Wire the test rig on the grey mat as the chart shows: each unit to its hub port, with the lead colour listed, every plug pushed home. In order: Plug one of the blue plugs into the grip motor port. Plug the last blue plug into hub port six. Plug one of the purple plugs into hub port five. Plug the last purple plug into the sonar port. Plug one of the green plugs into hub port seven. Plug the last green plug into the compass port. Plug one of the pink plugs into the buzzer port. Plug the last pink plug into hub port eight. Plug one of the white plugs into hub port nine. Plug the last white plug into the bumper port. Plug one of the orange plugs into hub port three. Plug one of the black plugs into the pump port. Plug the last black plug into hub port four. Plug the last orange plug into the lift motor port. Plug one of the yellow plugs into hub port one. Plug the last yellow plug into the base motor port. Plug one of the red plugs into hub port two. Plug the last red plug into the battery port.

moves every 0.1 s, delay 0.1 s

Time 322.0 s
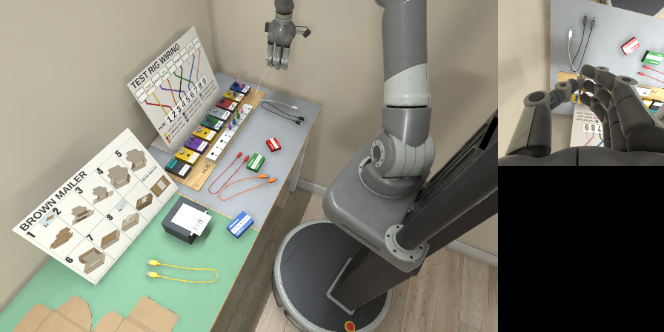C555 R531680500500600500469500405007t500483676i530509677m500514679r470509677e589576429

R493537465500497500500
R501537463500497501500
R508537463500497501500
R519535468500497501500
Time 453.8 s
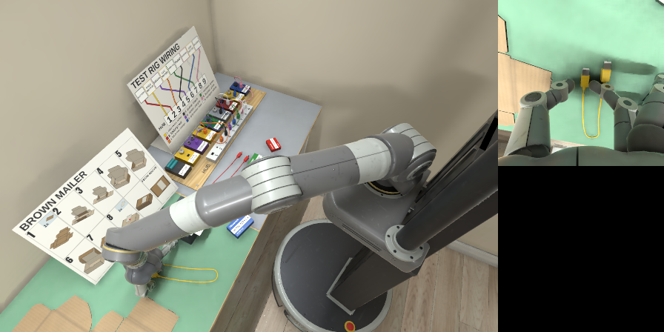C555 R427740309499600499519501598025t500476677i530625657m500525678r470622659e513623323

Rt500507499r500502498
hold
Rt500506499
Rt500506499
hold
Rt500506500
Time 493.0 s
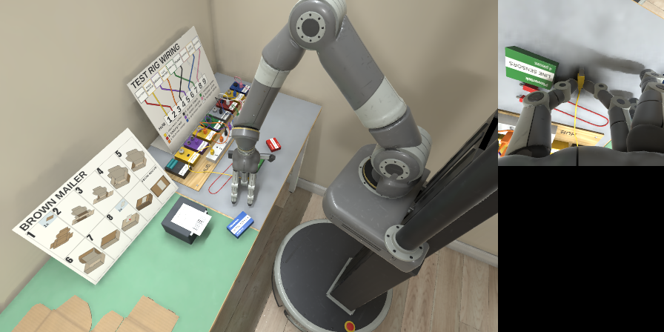C555 R501740403500600500486500401008t500482676i530606671m500513678r470607670e539578397

R521499495r500499500
R522500495
R521500495499501500500i500498501r500499500
R518501496r500496502
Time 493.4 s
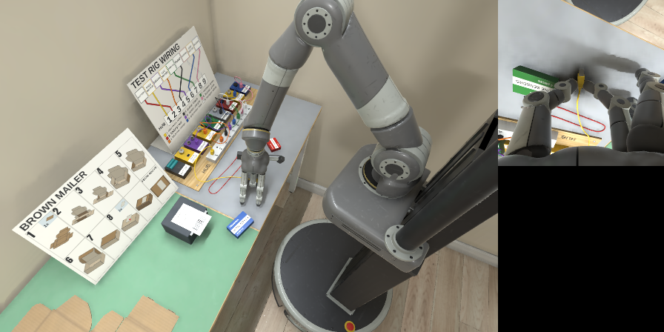C555 R510739401500600500485500401008t500482676i530601673m500513678r470605671e541576396

R513502497
R507502498500500499500
hold
hold
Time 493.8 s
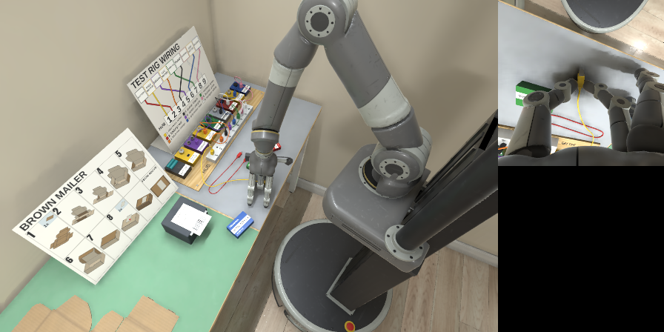C555 R515740400500600499484499401008t500482676i530601673m500513678r470601673e542575396

hold
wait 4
R500500501t500503499m500496498
R500500502t500499500m500499500
R500500504t500498500m500501500
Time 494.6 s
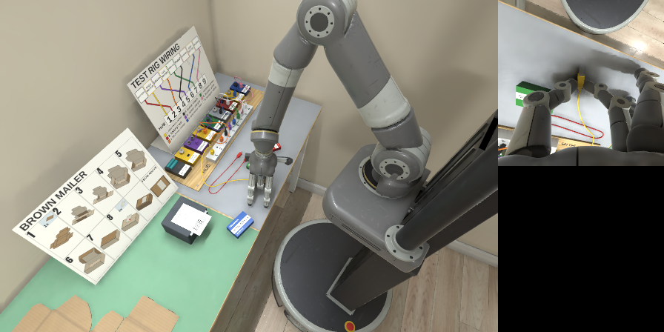C555 R515740400501600499484499401008t500482676i530601673m500514678r470601673e542575396

R501499505t500497500m500503500
Rt500496500m500504500
R500499501t500492500i500507496m500509500r500507496
Ri500514491m500509500r500515491
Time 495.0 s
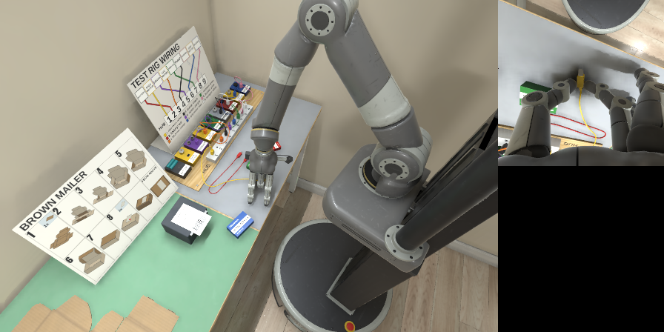C555 R516739402501600499484499401015t500478676i530601673m500517678r470601673e542575398

Ri500518488r500516489
Ri500515489r500514489
Ri500510492r500510492
Ri500506495m500501500
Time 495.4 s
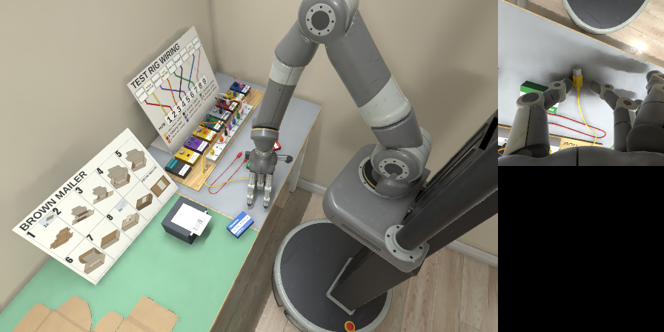C555 R515739402501600499484499401029t500473676i530619661m500525678r470619661e542575398

Rr500504497
Ri500502499
hold
hold
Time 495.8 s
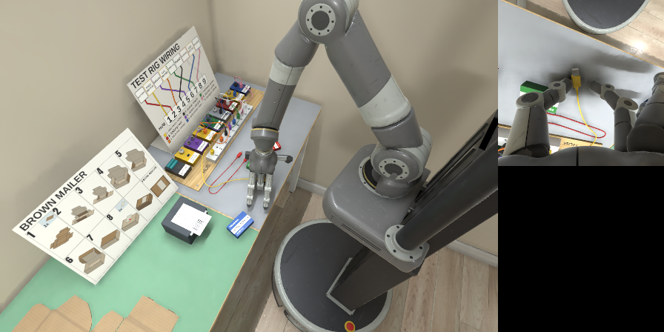C555 R515739402501600499484499401030t500472676i530625657m500526678r470625657e542575397

R500500502500497500500
R500500504501493501500
R500500505501492501500
R500500505500493500500
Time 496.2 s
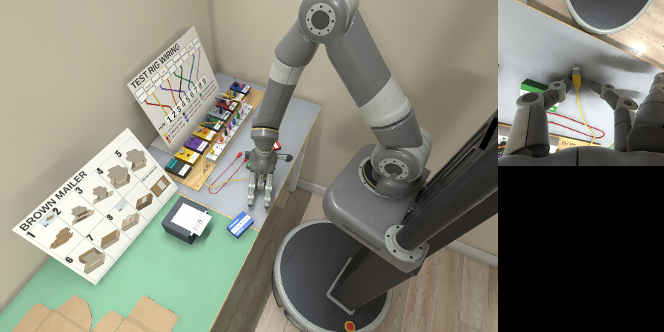C555 R515739403500600500491500400030t500472676i530624657m500526678r470625657e543575398

R500500504500495500500
hold
Ri500500499
hold
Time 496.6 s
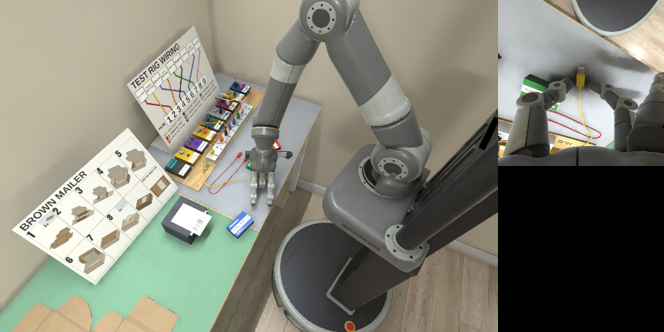C555 R515739404500600500497500400030t500472676i530624657m500526678r470625657e543576399

Rt500504500i500501499m500496500
R500502501500501500500t500503499i500500501m500496499r500499501
R500503501500502499500t500502500i500501500m500498500r500499500
Rt500502499i500499501m500497499
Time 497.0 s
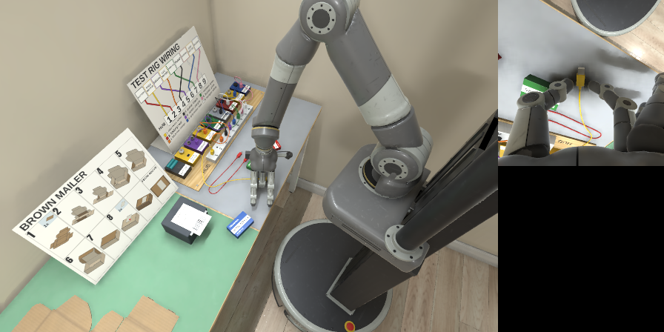C555 R515740405500600500496500400024t500475675i530625657m500523678r470624657e543576399

Rt500504499i500496504m500493498r500497503
Ri500492507r500496503
Rt500504499i500492507r500495504
Rt500499501i500504496m500504502r500506495
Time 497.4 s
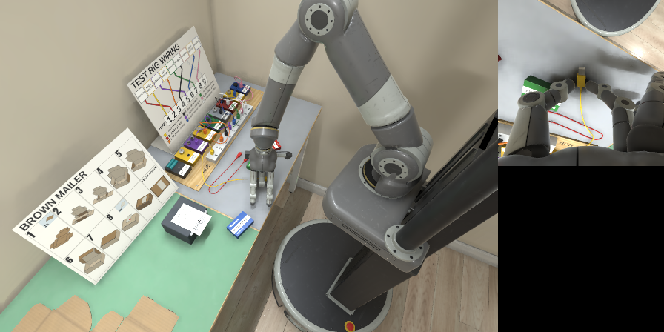C555 R515740405500600500495500400016t500477675i530619662m500517676r470618663e542576399

Ri500506495
Rt500498502i500507494
R500500500t500498502
Rm500503501
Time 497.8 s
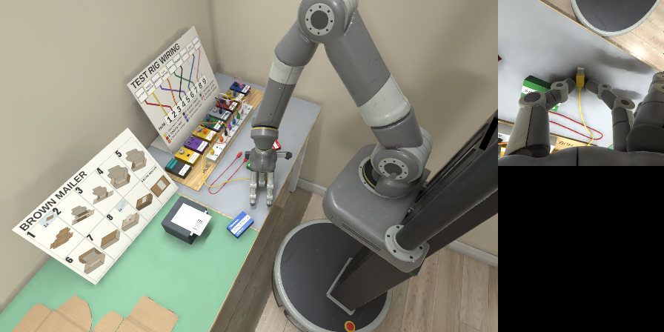C555 R515740405500600500495500400019t500478675i530624657m500520678r470623658e543576399

Rt500497501m500501500
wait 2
Rt500505500m500495500
R500501501
Rt500505500m500495500
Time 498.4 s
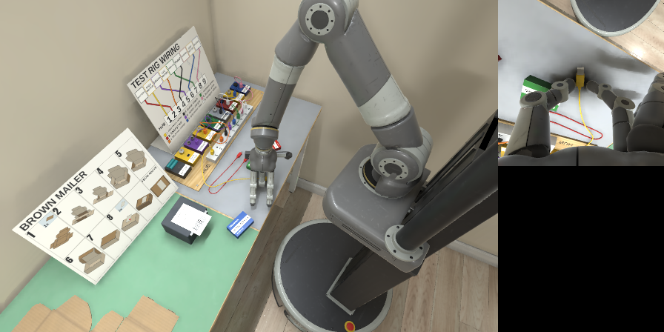C555 R515740405500600501495501400016t500479676i530625657m500518678r470623658e543576399

Rt500506500m500495500
Rt500506500m500495500
Rt500502499m500498499
Rt500505498i500498502m500494497r500499501
Rt500506497i500493506m500492496r500495504
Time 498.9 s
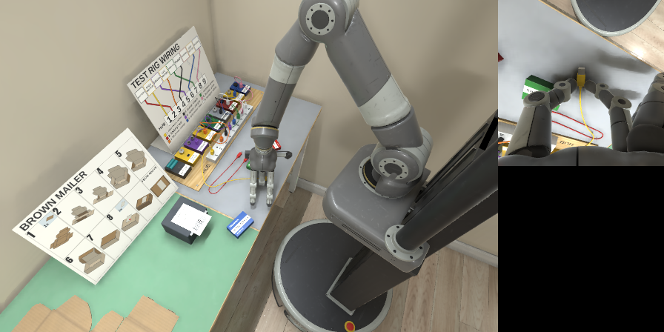C555 R515740405500600501495501400012t500481677i530624657m500516678r470623658e543576399

Ri500491508m500492497r500492507
Ri500491507r500492506
Rt500506498i500493505r500492506
Ri500496503r500493505
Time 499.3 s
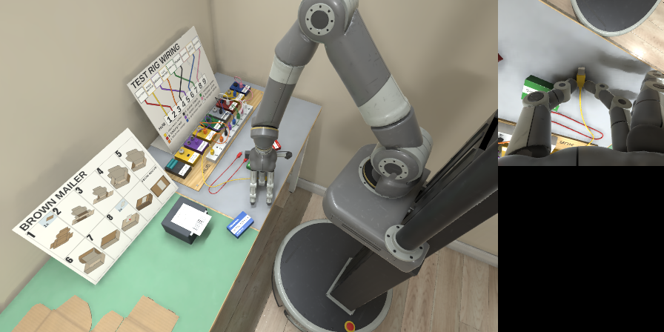C555 R515740405500600501495501400010t500481676i530611668m500515678r470614666e543576399

Rr500493504
hold
Ri500502499r500496503
R500495500r500494503
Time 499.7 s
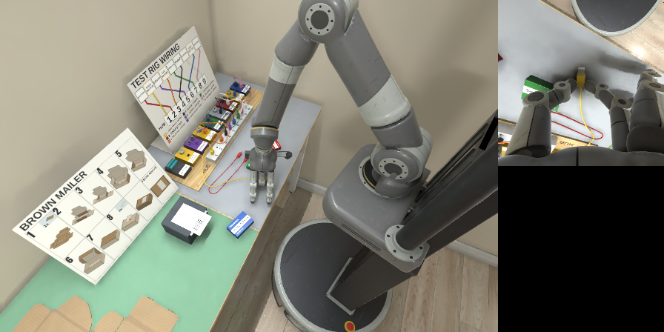C555 R515740405500600501495501400010t500481676i530610669m500515678r470607670e543576399

R500484500r500495502
R500469504500499500500t500506498r500499500
R500457509500497500500r500498501
R499450513499496500500
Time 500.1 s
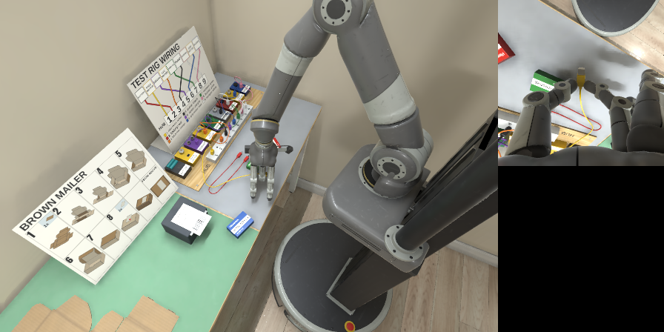C555 R515727407500600501498501400010t500481676i530611668m500515678r470603672e554568398

R499446515499496500500
R499445518499496500500
R498445520499496500500
R497452529499495500500
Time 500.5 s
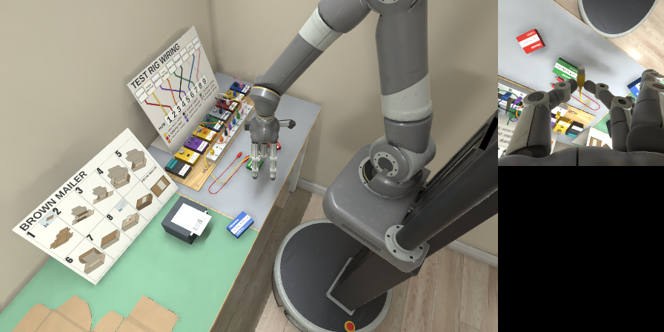C555 R515703414500600500504500400010t500482676i530611668m500515678r470600674e573557393

R496463543500494499500
R496478554500494499500
R495494560499494500500
R495504563500494500500
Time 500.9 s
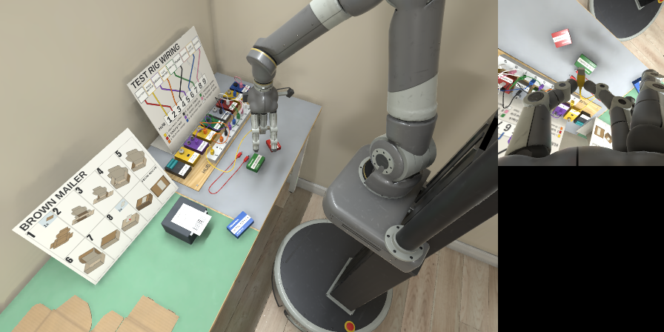C555 R513692432500600500512500401010t500482676i530611668m500515678r470600674e577557395

R496508563500494500500
R496508562501494500500e490522535
R496508563501494500500e490524533
R495508562501494500500
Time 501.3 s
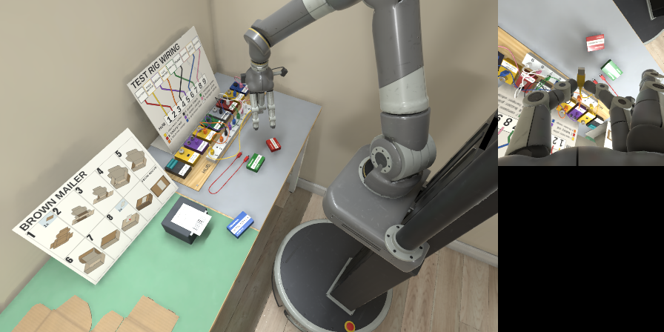C555 R510696463500600499523499403010t500482676i530611668m500515678r470600674e573569415

R495509561501494500500
R496514557501495501500
R496522551501496501500
R496530541501497500500
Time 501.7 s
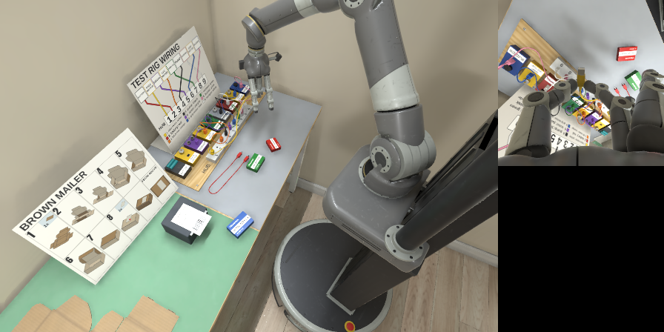C555 R508702489500600498531498405010t500482676i530611668m500515678r470600674e569584430

R497536530502498500500
R498540520502499501500
R499540513
R499538510
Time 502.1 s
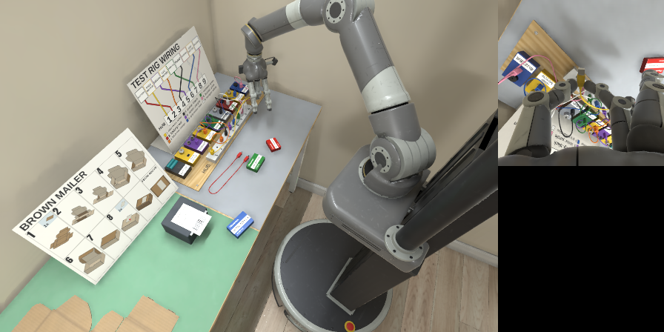C555 R507719499500600499533499406010t500482676i530611668m500515678r470600674e565598439

R498533508
R499522505
R500510502
hold
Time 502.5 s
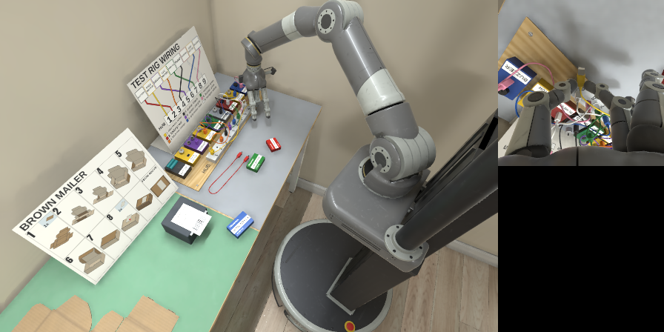C555 R507730502500600499533499405010t500482676i530611668m500515678r470600674e563605443

hold
hold
R500505499
R501509499
R501508500
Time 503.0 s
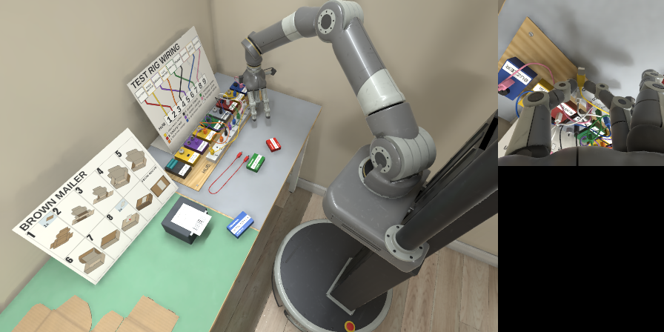C555 R507731501500600500533500406010t500482676i530611668m500515678r470600674e563606443

hold
hold
hold
hold
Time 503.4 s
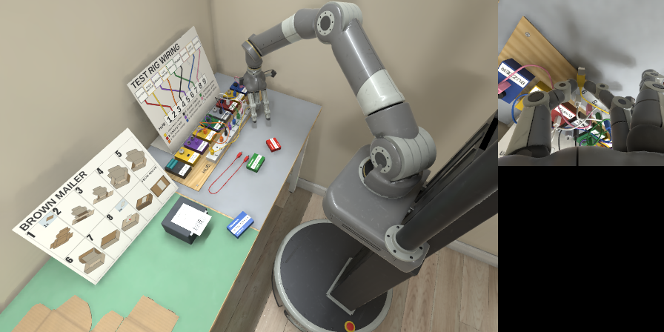C555 R507732502500600500533500405010t500482676i530611668m500515678r470600674e563607443

R500502500
R500503500t500505498m500494498r500502499
R500504500t500504499i500501499r500504498
R500506500i500502498m500495499r500505497
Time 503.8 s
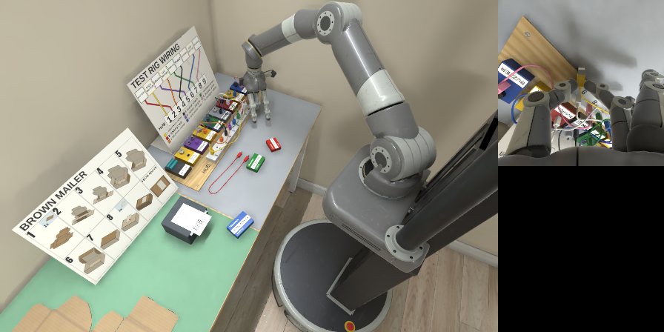C555 R507733502500600500533500405010t500482676i530611668m500516678r470601673e563607443

Rt500503499r500505497
Ri500499500r500505497
Ri500498501r500505497
Rm500495498
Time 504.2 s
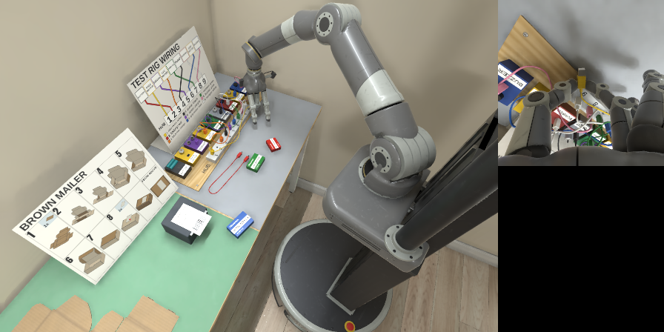C555 R507734502500600500533500406010t500483676i530611667m500516678r470607670e563608444

Ri500501500r500503498
R500500500501500499500m500495498
R500500500502500493500t500504499i500497502m500492497r500499501
R500500500504500487500i500498501m500491497r500495503
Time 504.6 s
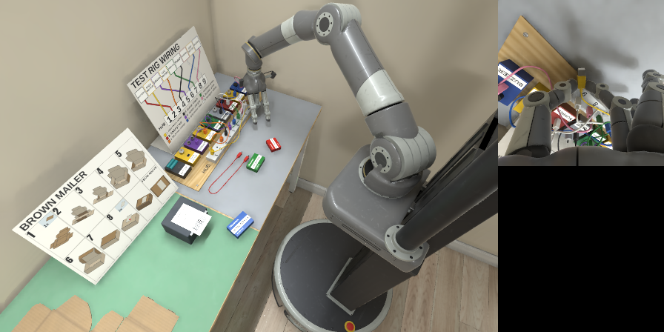C555 R507734502502600501533500405010t500482676i530612667m500516678r470610668e560608443

R499501499506500483500i500497502r500493504
R499502499506500482500t500505498i500496502r500494503
R500503500506500482500i500495503r500495503
R500503500506500482500
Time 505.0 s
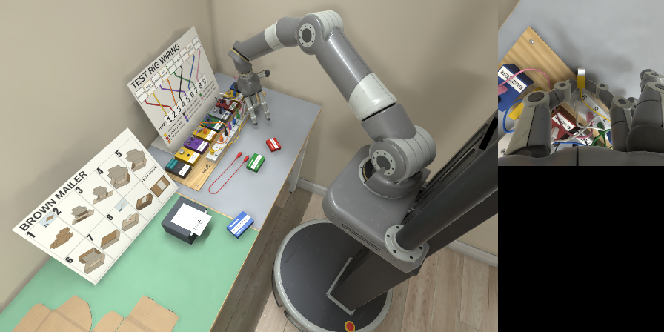C555 R507734502525596509533500405010t500482676i530606671m500516678r470603672e545614436

R500504500506500481500i500496502
R499505500506500481500
R498507499506500483500
R498506499506499485500i500498501r500499500
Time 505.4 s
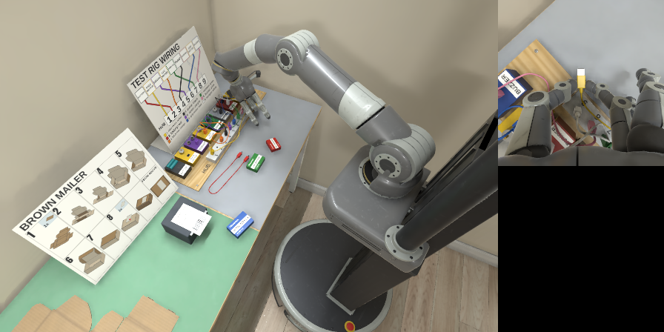C555 R508736502550585516532499405010t500482676i530602673m500515678r470601673e532628430

R498505499504499489500
R498504499502500494500
R499503499
R500500499
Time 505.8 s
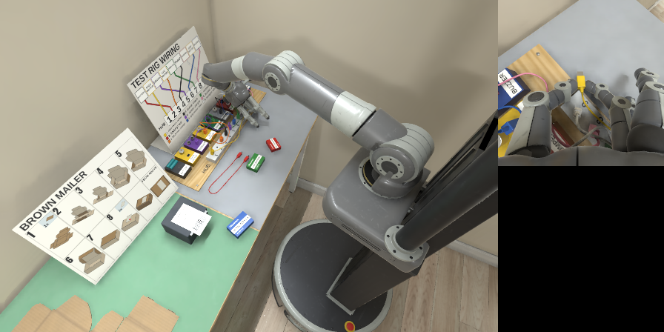C555 R507737502560577521533500406007t500483675i530601673m500514678r470600673e527636427

R502494500500500501500
R504488502499500503500
R505481502498500507500
R505477501497500511500
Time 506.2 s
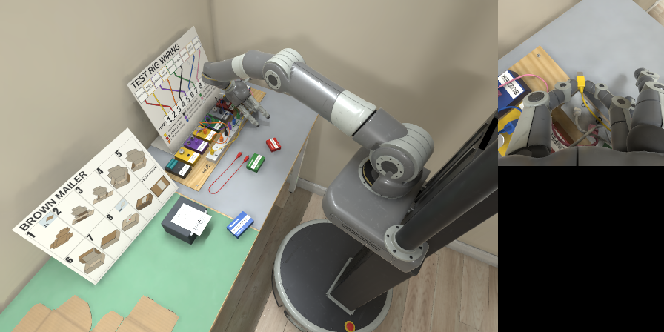C555 R508734502558579520533500406008t500483675i530601674m500514678r470600673e530628428

R503483501497500508500
hold
hold
hold
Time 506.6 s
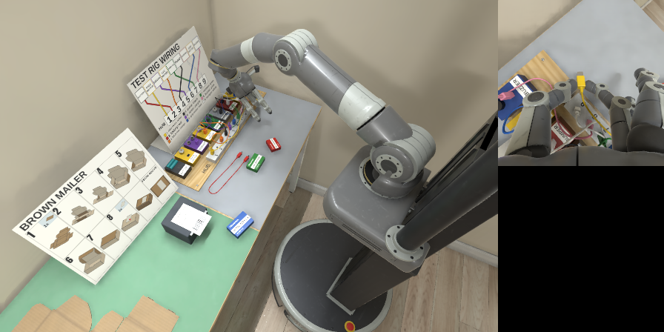C555 R509729502550585517533500406010t500482676i530601674m500516678r470600673e534620429

hold
hold
R504487494498500507500
R508473487495500515500t500511496i500502499m500483493r500503499
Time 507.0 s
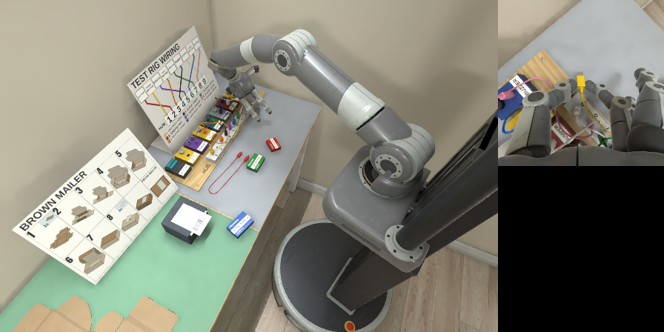C555 R509729502549585517533500406010t500482676i530601674m500516678r470600673e536615429

R511462481494501519500t500518492m500472486e551436506
R509461475493502520500t500524489i500499500m500464480r500499501e558439503
R501462466494504517500i500496502r500495502
R494465455495507513500i500495502r500495502
